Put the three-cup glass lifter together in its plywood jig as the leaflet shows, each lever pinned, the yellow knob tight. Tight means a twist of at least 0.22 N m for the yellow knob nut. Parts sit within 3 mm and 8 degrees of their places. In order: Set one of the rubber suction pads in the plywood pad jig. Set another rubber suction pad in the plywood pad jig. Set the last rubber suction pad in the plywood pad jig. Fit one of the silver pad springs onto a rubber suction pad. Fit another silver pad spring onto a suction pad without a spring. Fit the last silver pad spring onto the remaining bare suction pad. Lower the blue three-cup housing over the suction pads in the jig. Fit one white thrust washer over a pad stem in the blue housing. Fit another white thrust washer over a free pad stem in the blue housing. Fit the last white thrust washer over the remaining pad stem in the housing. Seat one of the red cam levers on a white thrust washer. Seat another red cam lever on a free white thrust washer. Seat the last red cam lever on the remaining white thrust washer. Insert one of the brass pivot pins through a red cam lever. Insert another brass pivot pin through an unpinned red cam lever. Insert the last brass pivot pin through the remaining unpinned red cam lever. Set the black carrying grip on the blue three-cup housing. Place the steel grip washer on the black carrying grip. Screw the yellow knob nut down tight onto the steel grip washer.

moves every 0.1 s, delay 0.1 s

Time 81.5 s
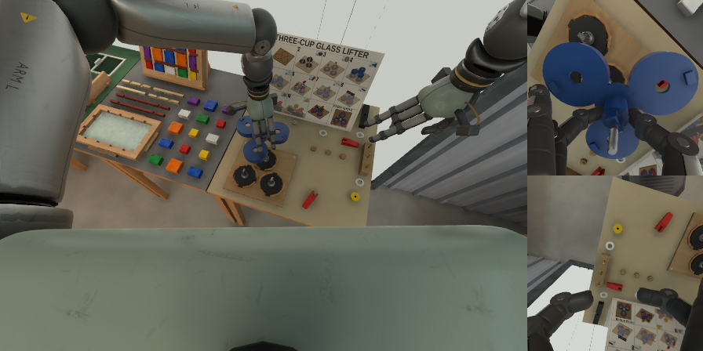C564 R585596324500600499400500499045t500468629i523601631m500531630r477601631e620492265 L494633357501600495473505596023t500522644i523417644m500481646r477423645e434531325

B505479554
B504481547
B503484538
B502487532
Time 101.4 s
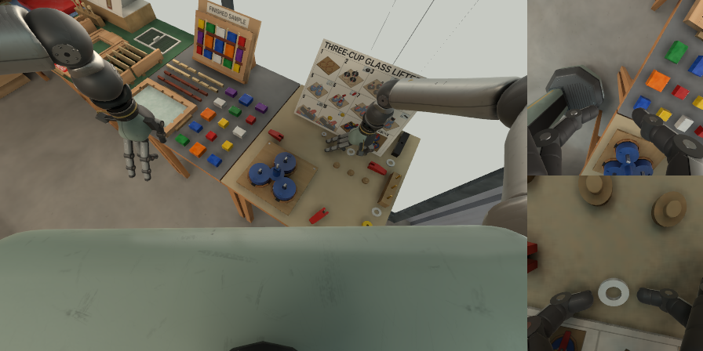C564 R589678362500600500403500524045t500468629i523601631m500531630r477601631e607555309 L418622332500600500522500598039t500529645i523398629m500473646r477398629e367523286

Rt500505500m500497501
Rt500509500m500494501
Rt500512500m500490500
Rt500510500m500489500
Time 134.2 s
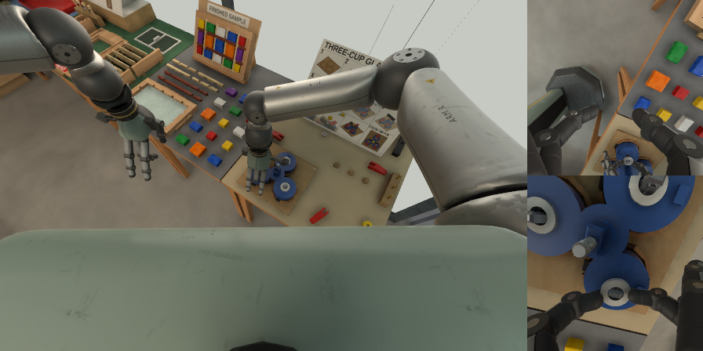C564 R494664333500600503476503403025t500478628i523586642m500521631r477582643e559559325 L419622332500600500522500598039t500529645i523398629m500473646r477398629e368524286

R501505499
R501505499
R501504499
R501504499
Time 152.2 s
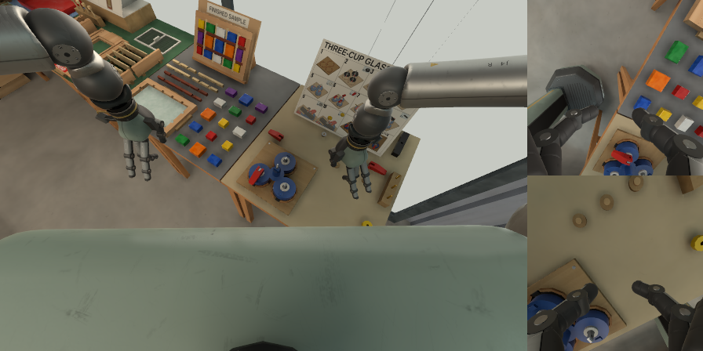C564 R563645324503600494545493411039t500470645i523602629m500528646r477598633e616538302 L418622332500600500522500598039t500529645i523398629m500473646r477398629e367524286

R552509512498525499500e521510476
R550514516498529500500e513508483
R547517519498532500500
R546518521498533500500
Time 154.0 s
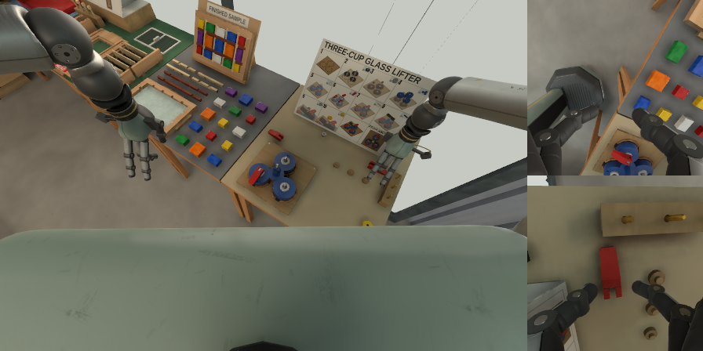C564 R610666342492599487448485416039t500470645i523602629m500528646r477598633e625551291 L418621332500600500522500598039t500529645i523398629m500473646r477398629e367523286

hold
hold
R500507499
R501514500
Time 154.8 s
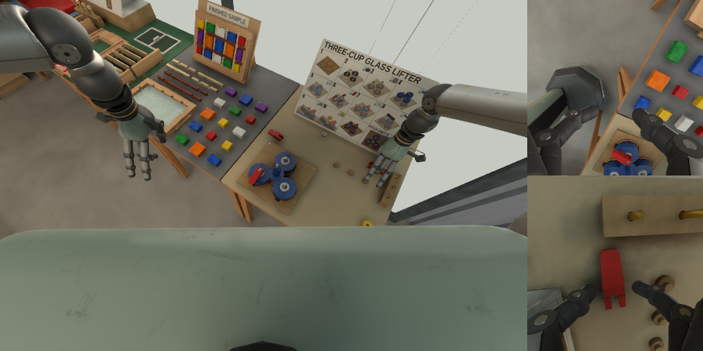C564 R609672342492599487448485416039t500470645i523602629m500528646r477598633e623554293 L418621332500600500522500598039t500529645i523398629m500473646r477398629e367523286

hold
Rt500501500m500499500
Rt500505500m500495500
Rt500508500m500492500
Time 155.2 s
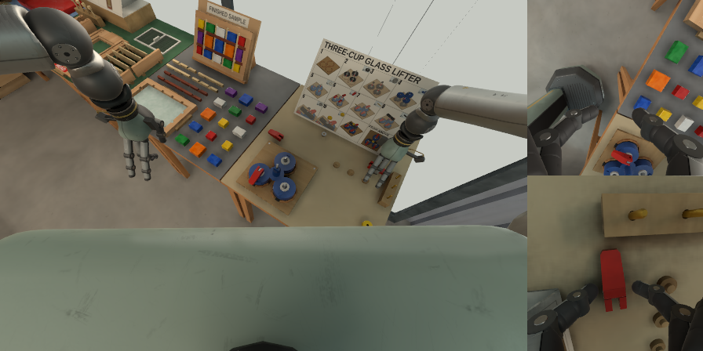C564 R609673342492599488448485416039t500471645i523602629m500527646r477598633e623554293 L418621332500600500522500598039t500529645i523398629m500473646r477398629e367523286

Rt500505500m500497500
Rt500504499i500499501m500493498r500503497
Rt500509497i500496503m500485495r500501500
Rt500515495i500493506m500477491r500497502
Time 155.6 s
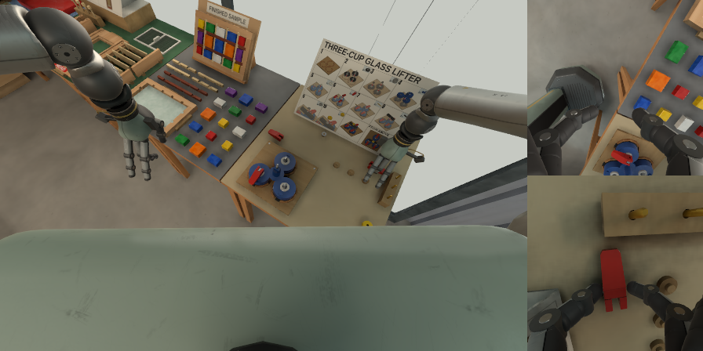C564 R609673342492599488448485416025t500477644i523602630m500520645r477598633e623554293 L418621332500600500522500598039t500529645i523398629m500473646r477398629e367523286

Ri500494505r500495504
Rt500515495i500494505r500494505
Ri500494505m500481492r500493505
R500498499i500494504
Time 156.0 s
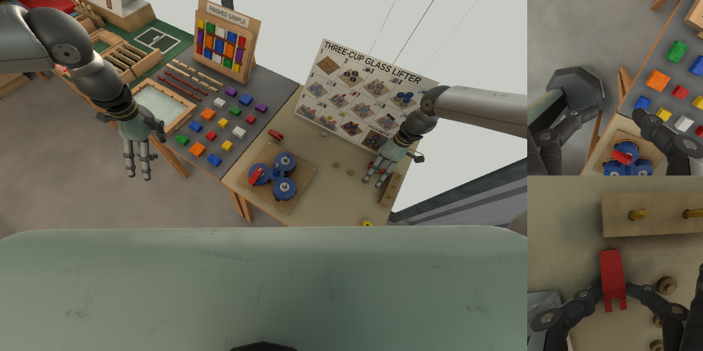C564 R609673342492599487448485416021t500479644i523595636m500517645r477593637e623554293 L418621332500600500522500598039t500529645i523398629m500473646r477398629e367523286

R500493499
R497488498500499499500i500496502r500496502
R487485494501498499500i500495503r500496503
R476484489502498499500i500494503r500495503e505490496
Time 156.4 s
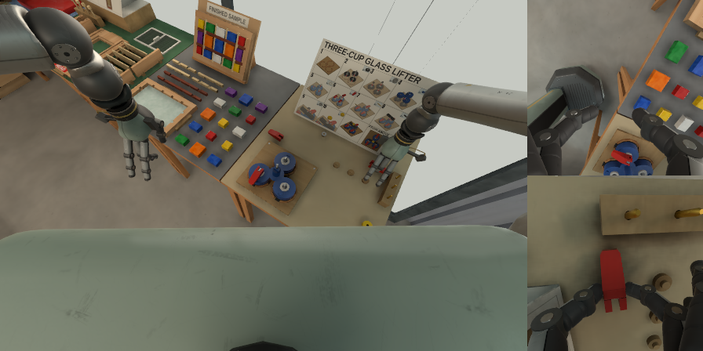C564 R608670342493599488449486415020t500479644i523588640m500517645r477587641e624553292 L418621332500600500522500598039t500529645i523398629m500473646r477398629e367523286

R465482484502497499500i500494503r500497502
R457479481502496498500r500501499
R455479480503496498500i500495502r500501499
R454478480503496499500
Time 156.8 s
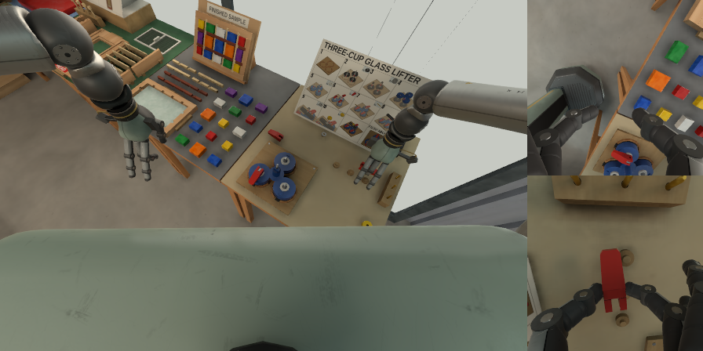C564 R595663336495599490452489413020t500479644i523582643m500517645r477584643e627549289 L418622332500600500522500598039t500529645i523398629m500473646r477398629e367524286

R455478480502496499500i500496502r500498501
R455478481503496499500r500497502e492492512
R455479480503496499500e489491516
R455479480502496499500
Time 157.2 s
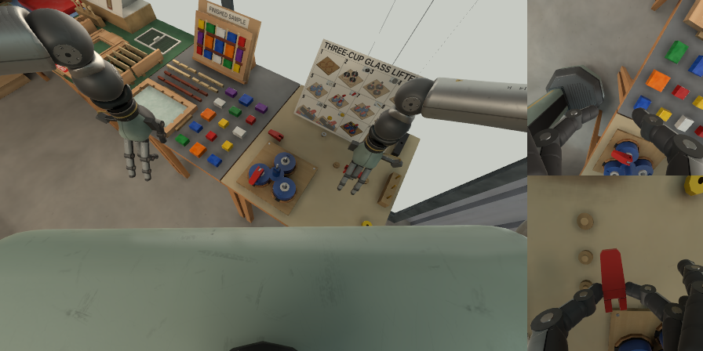C564 R572653327498600496458495409020t500479644i523578645m500517645r477583643e626546290 L418622332500600500522500598039t500529645i523398629m500473646r477398629e367524286

R457479481502496499500r500500499
R460481482503496499500
R470486486502497499500r500500499
R479491490501498499500m500481493r500496502
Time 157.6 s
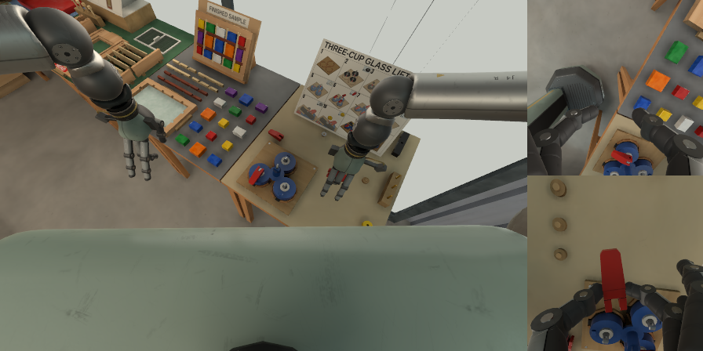C564 R554644319500600500463499407020t500479644i523577645m500517645r477582643e620543299 L419621332500600500522500598039t500529645i523398629m500473646r477398629e367523286

R490495495
hold
hold
R500500499
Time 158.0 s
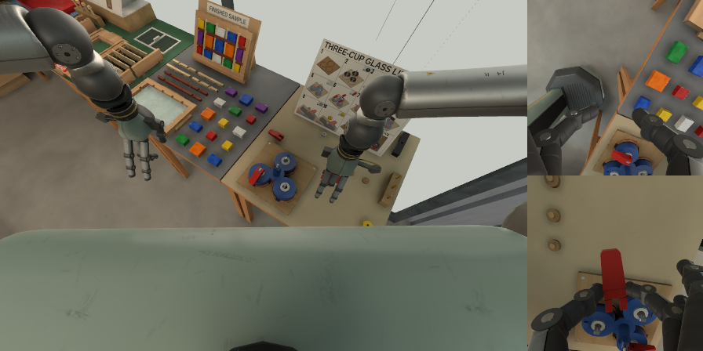C564 R551642318500600500464500407021t500479644i523577645m500518645r477578645e616542303 L419621332500600500522500598039t500529645i523398629m500473646r477398629e367523286

B500500499
B503502492
B509505478
B515507462
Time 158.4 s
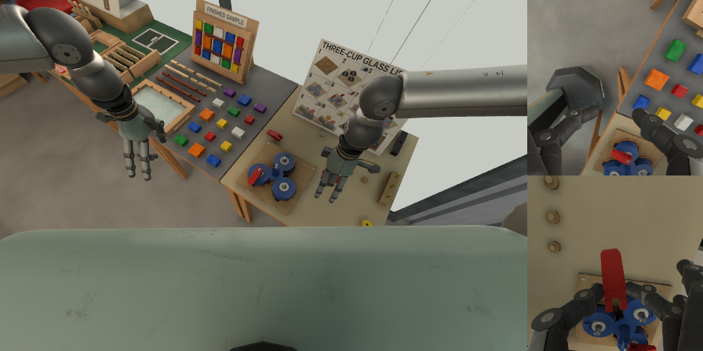C564 R550643318500600500464500407021t500479644i523577645m500518645r477578645e615543304 L418621332500600501522499598039t500529645i523398629m500473646r477398629e367524285

B520509448
B524511438
B526513434
B528513430
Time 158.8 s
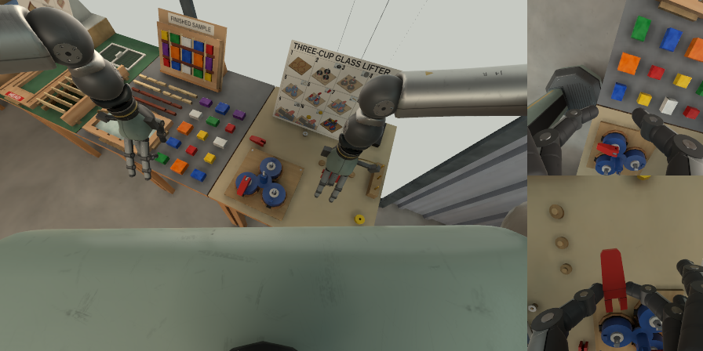C564 R550643318500600500464500407021t500479644i523577645m500518645r477578645e614543305 L419622333500600500522500598039t500529645i523398629m500473646r477398629e367523281

B526512433
B524511438
Rm500479491 B519509450
B514507463
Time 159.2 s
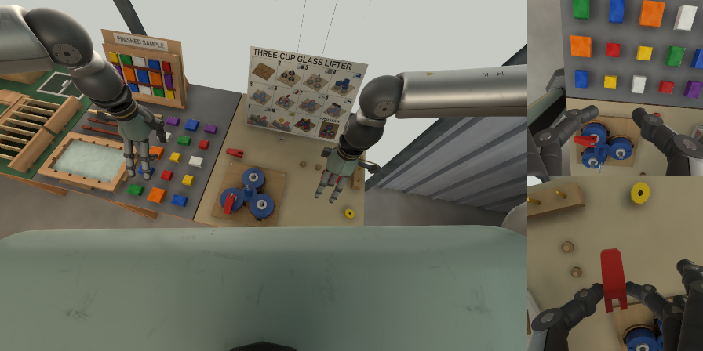C564 R550643317500600500464500407021t500479644i523577645m500518645r477578645e615543303 L419622332500600500522500598039t500529645i523398629m500473646r477398629e367523282

B508504478
hold
hold
hold
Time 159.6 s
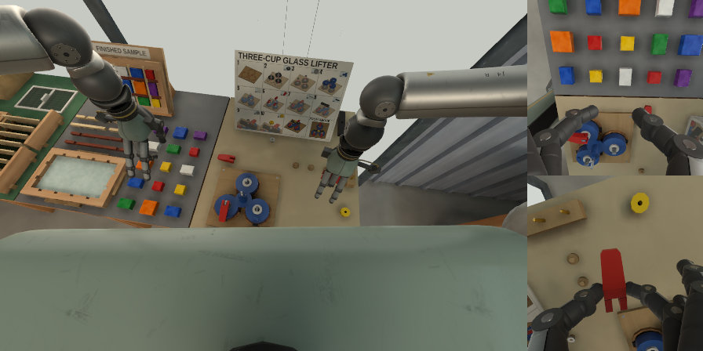C564 R550643317500600500464500407021t500479644i523577645m500517645r477578645e616542302 L418621332500600500522500598039t500529645i523398629m500473646r477398629e367523285

hold
hold
R490500496499507500500e490496509
R477499490499515501500e480493517
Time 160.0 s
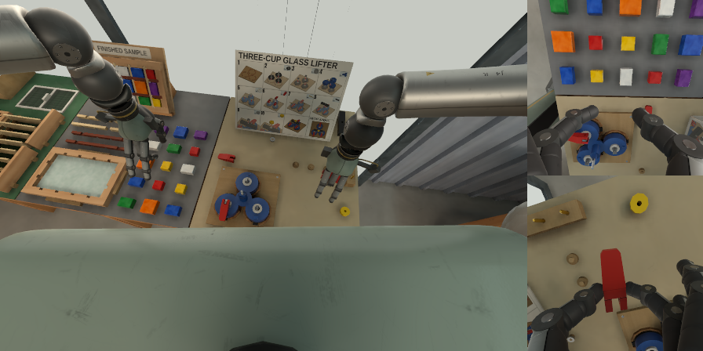C564 R550643318500600500463500407021t500479644i523577645m500517645r477578645e615542303 L418621332500600500522500598039t500529645i523398629m500473646r477398629e367523286

R464498485498523501500e473497523
R456498480498529502500e466503525
R451499478498532503500e463507525 Le501498502
R450499479498533504500
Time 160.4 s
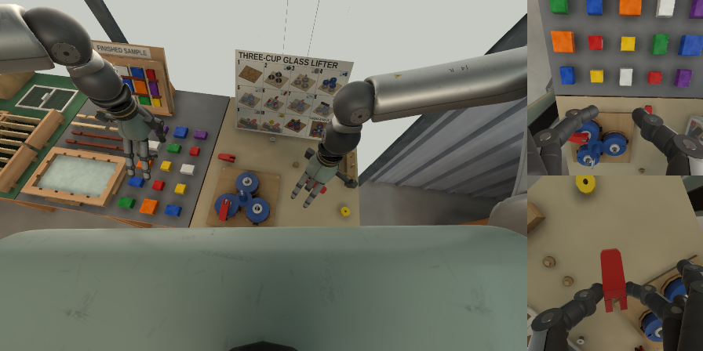C564 R534642311498600497432496427021t500479644i523577645m500517645r477578645e604542312 L419621332500600500522500598039t500529645i523398629m500473646r477398629e367524286

R451500478497534504500
R450500478498534504500
R451505479499533504500
R451510478499533504500e453516514
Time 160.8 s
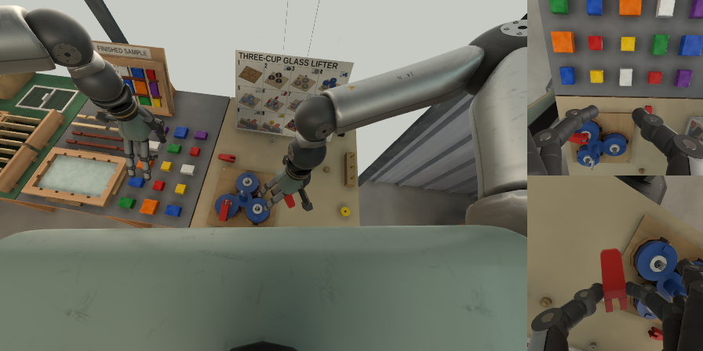C564 R512643302491600497406491469021t500479644i523577645m500517645r477578645e587547321 L419622332500600500522500598039t500529645i523398629m500473646r477398629e367523286

R454516479500531504500e449509512
R461520482500527504500e455511507
R474522488500519503500
R488519493500510502500
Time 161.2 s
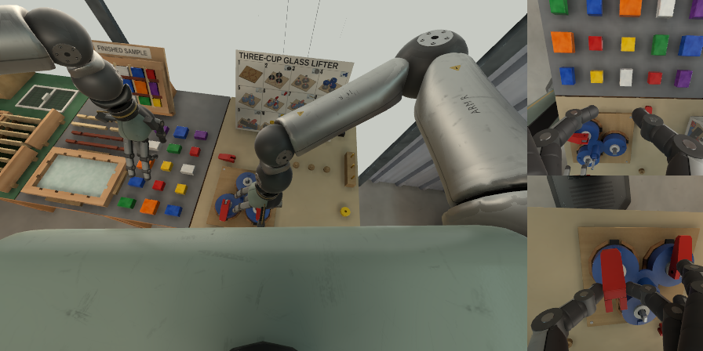C564 R493650294486599501402486511021t500479644i523577645m500517645r477578645e565552326 L419621332500600500522500598039t500529645i523398629m500473646r477398629e368523286

R498510497
R502503499
hold
hold
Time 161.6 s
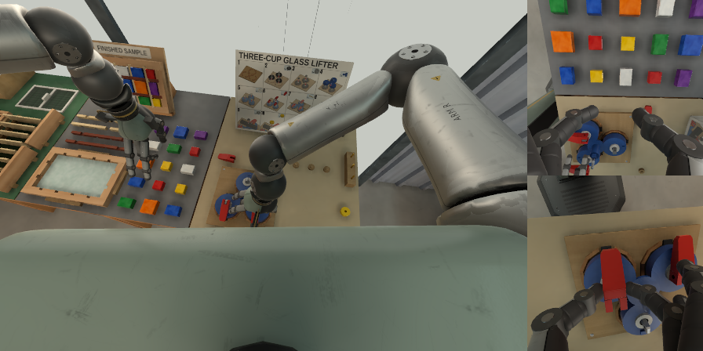C564 R491655293485599502402485516021t500479644i523577645m500517645r477578645e561557326 L419621332500600500522500598039t500529645i523398629m500473646r477398629e368523286

hold
hold
hold
hold
R502499499
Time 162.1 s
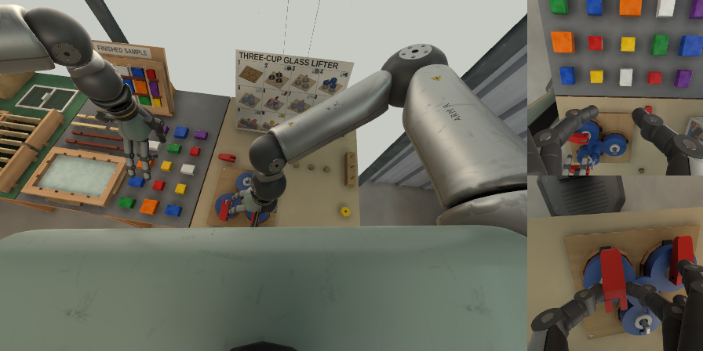C564 R491655293485599502402485516021t500479644i523577645m500517645r477578645e561557326 L419621332500600500522500598039t500529645i523398629m500473646r477398629e368523286

hold
hold
hold
R501501498500500499500
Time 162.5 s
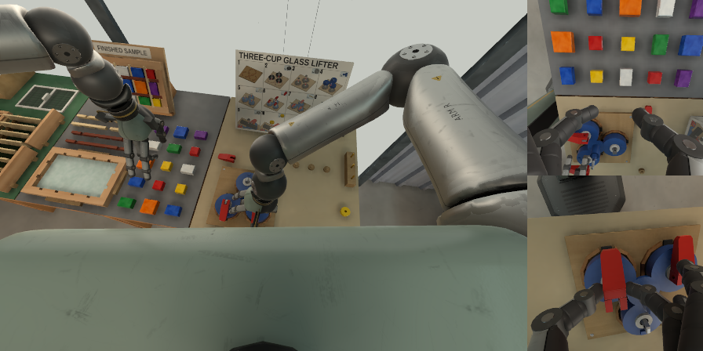C564 R491655293485599502402485516021t500479644i523577645m500517645r477578645e562557326 L419621332500600500522500598039t500529645i523398629m500473646r477398629e368523286

R501503497499501498500
R500504496498501498500
R500504498
R501505499500500499500
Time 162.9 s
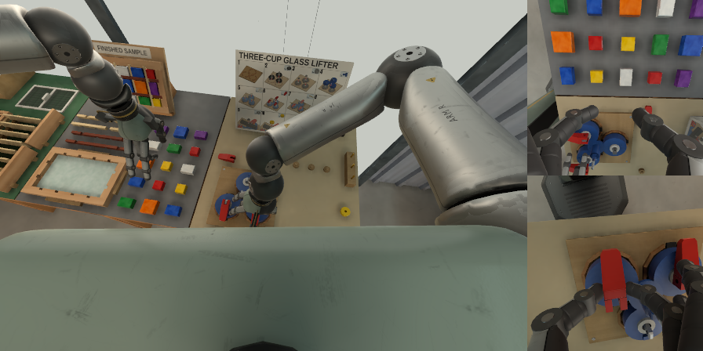C564 R491656293488599500402488517021t500479644i523577645m500517645r477578645e560558326 L419621332500600500522500598039t500529645i523398629m500473646r477398629e368523286

R501505499
R501505499
R501505500
R501505500
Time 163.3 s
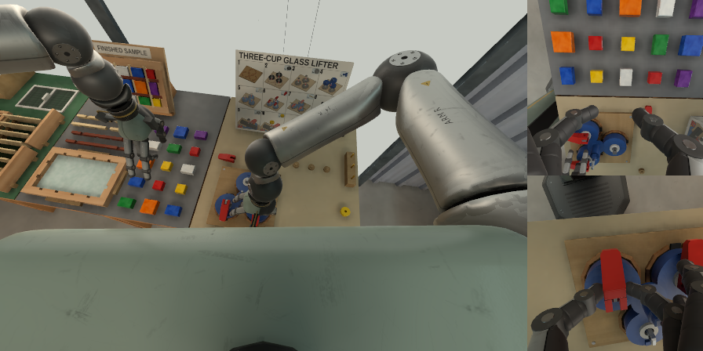C564 R491659293489599500402489517021t500479644i523577645m500517645r477578645e559560325 L419621332500600500522500598039t500529645i523398629m500473646r477398629e368523286

R501504500
R501505500
R501505500
R501505500
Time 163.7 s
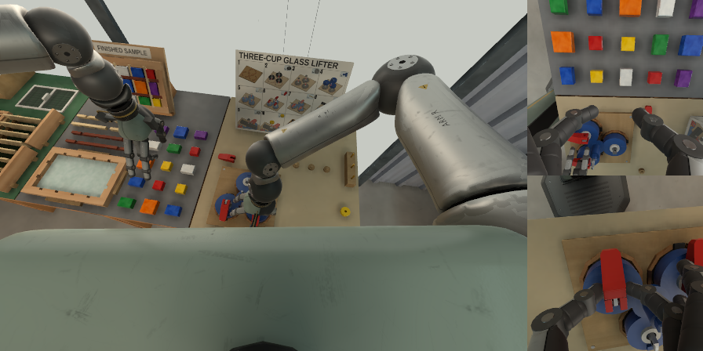C564 R491661293488599500402489517020t500479644i523577645m500517645r477578645e559562325 L419621332500600500522500598039t500529645i523398629m500473646r477398629e368523286

R501503500
R501499499
hold
hold
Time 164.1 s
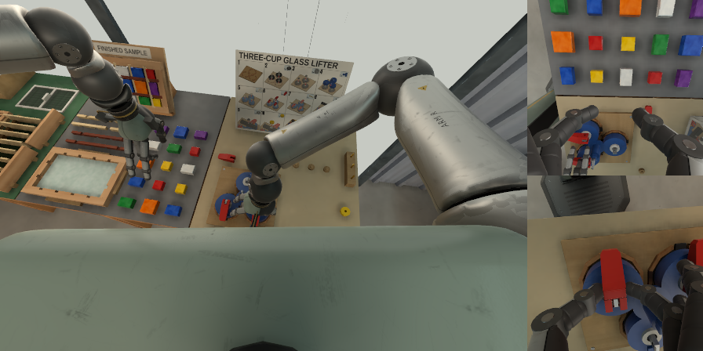C564 R491661293488599500402489517020t500479644i523577645m500517645r477578645e559562325 L419621332500600500522500598039t500529645i523398629m500473646r477398629e368523286

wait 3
Rt500510497m500486495
Rt500503499m500496499
Rt500499500m500501500
hold
Rt500499500
Rt500499500m500501500
Rt500497500m500502500
R502500499t500497500m500502500
hold
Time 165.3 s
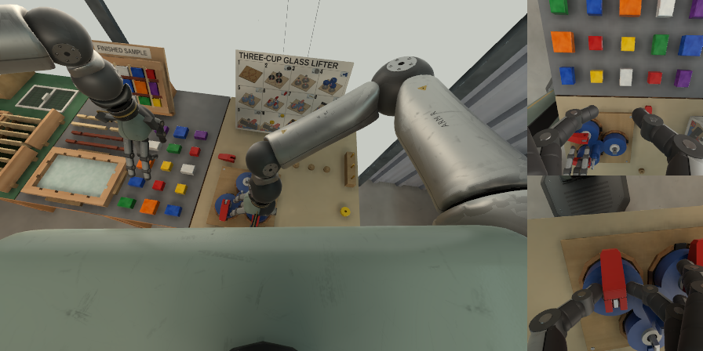C564 R491662293488599500402489517025t500477644i523577645m500520645r477578645e559562325 L419621332500600500522500598039t500529645i523398629m500473646r477398629e368523286

R501499499i500512493m500503500r500512493
R501496499i500514492m500503501r500518489 L501498499
R501485499t500499501i500514492m500503501r500519488 L501494499
R501472499i500512492r500514490 L504494500
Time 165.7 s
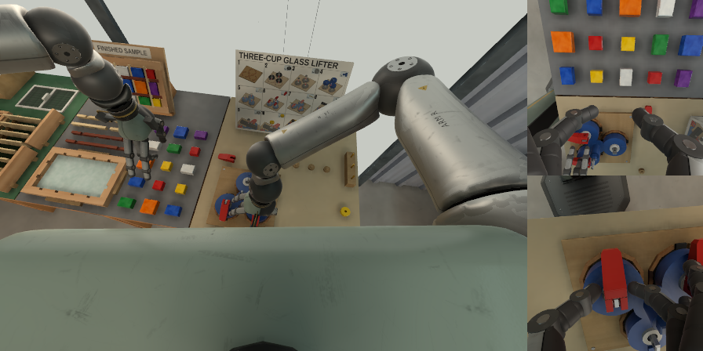C564 R491661293488599500402489517031t500474644i523586641m500523646r477587640e560562325 L419621332500600500522500598039t500529645i523398629m500473646r477398629e368523286

R502463499i500510493r500508494 L515506505499500500500
R507460501t500499500i500509493m500501500r500505496e502460503 L525519511497501501500
R522467506500500499500i500506495e516455502 L533528517497502501500
R537478511e536468497 L537532519497501501500
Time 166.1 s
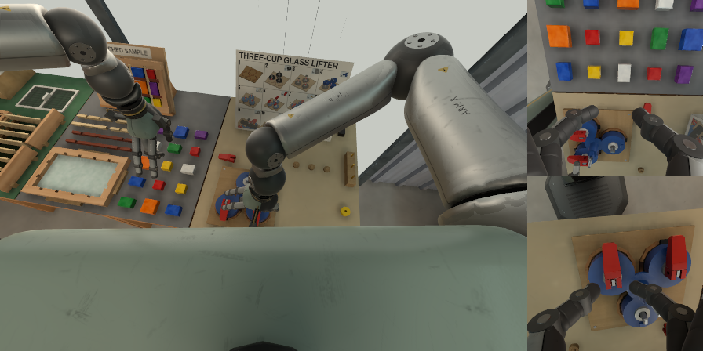C564 R492649293488599500402488517033t500473645i523598633m500524646r477601631e561550327 L423623334500600499522501598039t500529645i523398629m500473646r477398629e373523293

R547491513499500498500 L537532518497501501500
R551497514 L538532517497501501500
R551499514500500498500 L537533517497501501500
R549500514500500497500 L535532517497502501500
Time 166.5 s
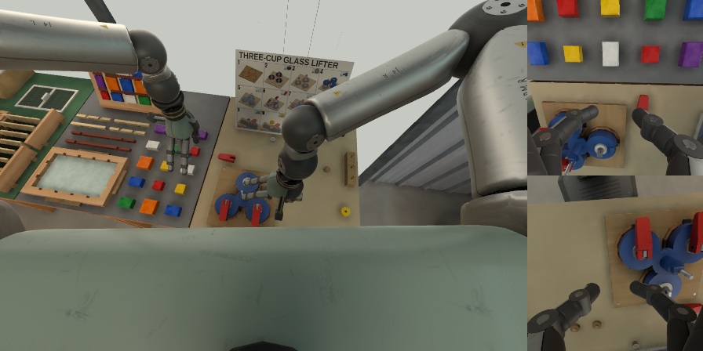C564 R511641299490600500402490517035t500473645i523602629m500525646r477603629e580541323 L440639343498600492524508597039t500529645i523398629m500473646r477398629e390529310

R550500514500500497500e550493476 L535533517497502501500
R550499514500500497500e549492472 L535533516497501500500e549524523
R550499514e547494469 L529530513498501500500
R550498514500500497500 L520527510
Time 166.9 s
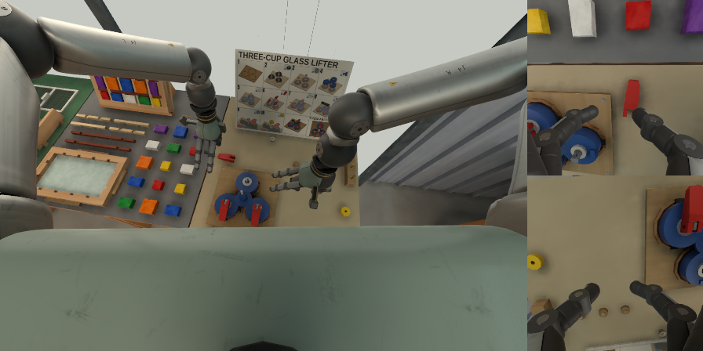C564 R532641305494600500402494517035t500473645i523602629m500525646r477603629e602538312 L455653350497599486526514595039t500529645i523398629m500473646r477398629e410540321

R549493514 L510524504500500500500
R545486513500500498500 L502518501
R542477512500500497500 L499510499
R539470511
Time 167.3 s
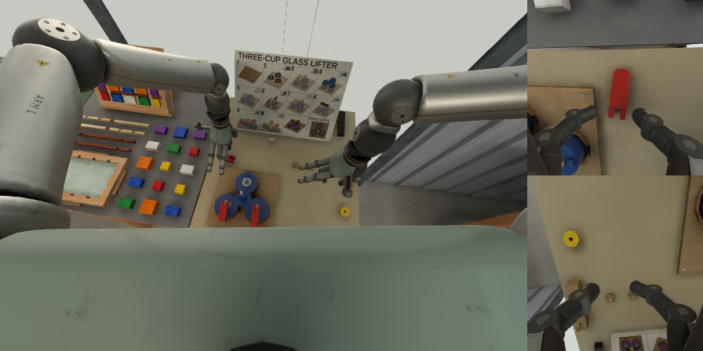C564 R550639311496600500401496517035t500473645i523602629m500525646r477603629e620537296 L460663353496599485527516595039t500529645i523398629m500473646r477398629e418548323

R535467510500501498500e519486470
R532469508500501498500e513486475 L499499499
R523477506500500498500e506488485
R515484504e501489492
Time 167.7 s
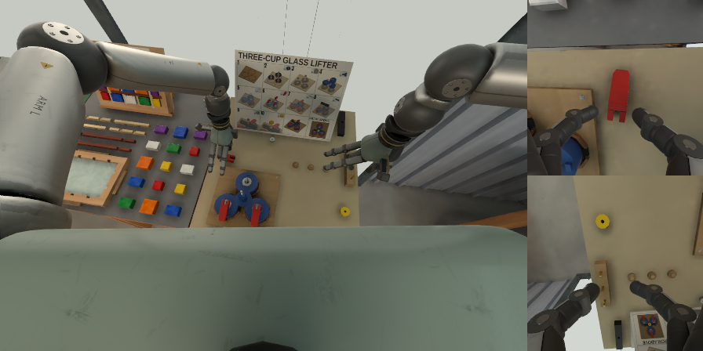C564 R569626317498600500401498517035t500473645i523602629m500525646r477602629e630531282 L460665354496599486527515595039t500529645i523398629m500473646r477398629e419548324

R506492502
hold
hold
hold
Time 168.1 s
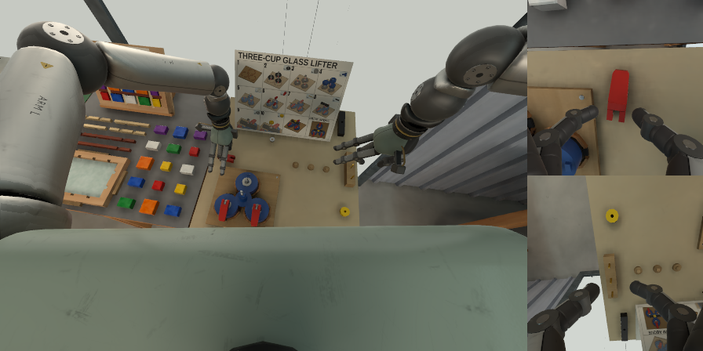C564 R573622318499600500401499517035t500473645i523602629m500525646r477602629e631528279 L460665354496599486527515595039t500529645i523398629m500473646r477398629e419548324

hold
hold
R498499499
R497499499
hold
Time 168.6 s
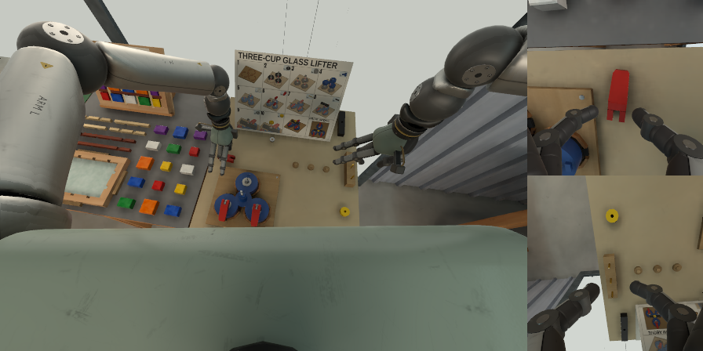C564 R573622319499600500401499517035t500473645i523602629m500525646r477603629e631528279 L460665354496599486527515595039t500529645i523398629m500473646r477398629e419548324

hold
hold
L499507498
L499515498500501500500
L499517498
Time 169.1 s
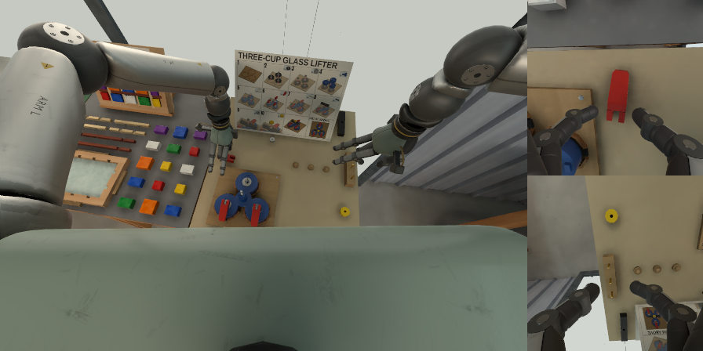C564 R573622319499600500401499517035t500473645i523602629m500525646r477602629e631528280 L460666354496599486527515595039t500529645i523398629m500473646r477398629e419549324

L500513499t500499500m500501500
L500507499t500495500m500504500
Lt500492500m500508500
Lt500496500m500503500
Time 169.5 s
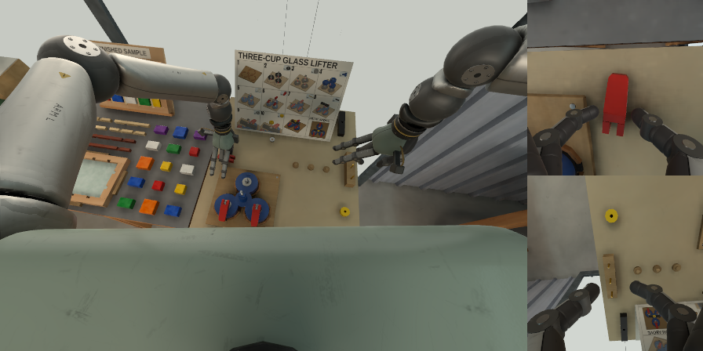C564 R573622318499600500401499517035t500473645i523602629m500525646r477603629e631528280 L460672354496599485527515595037t500528644i523398629m500473646r477398629e421553324

Lt500496499i500501501m500506498r500501501
Lt500491497i500506505m500514495r500503503
Lt500485495m500522492r500506505
Li500506505r500506505
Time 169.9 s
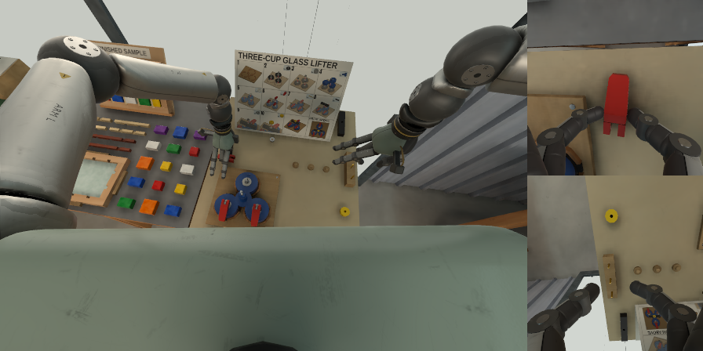C564 R573622319499600500401499517035t500473645i523602629m500525646r477603629e631528280 L460672353496599486527515595023t500522644i523399631m500481645r477399630e421553324

Lt500486495i500506505m500519493r500506505
Li500507505r500506505
Li500507505r500507505
L499494499i500506504r500507504
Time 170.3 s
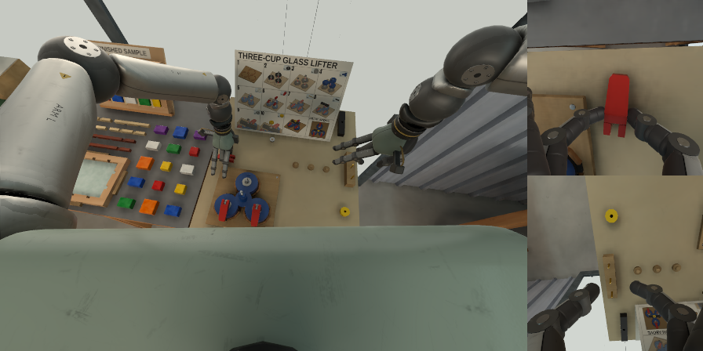C564 R573622319499600500401499517035t500473645i523602629m500525646r477603629e631528280 L460672353496599486527515595021t500521644i523405636m500483645r477405635e421553324

L500489498500502500500i500506504r500507504
L504487493500509500500i500505503r500507504
L509487488500518500500r500507504
L514486483500526500500r500507504
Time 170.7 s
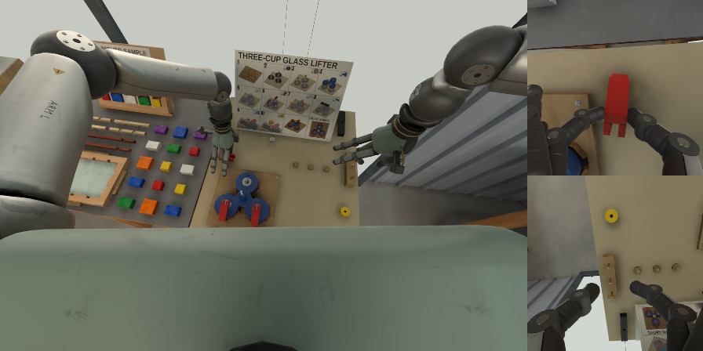C564 R573622318499600500401499517035t500473645i523602629m500525646r477602629e631528280 L461669352495599486533515593020t500521644i523414642m500483645r477414641e421550324

L516485480500531500500
L517485478500533500500i500502501r500503501
L517485478500533500500
L516484478500532500500
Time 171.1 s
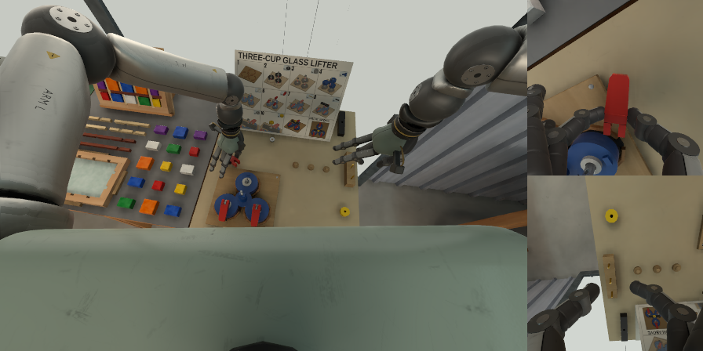C564 R573622318499600500401499517035t500473645i523602629m500525646r477603629e631528280 L467663346490599489565515574020t500521644i523416643m500483645r477420645e425543325

L516484478500532500500e520478500
L517485478500532500500e520480500
L517485478500533500500i500502501r500501501e519482499
L516485479500532500500
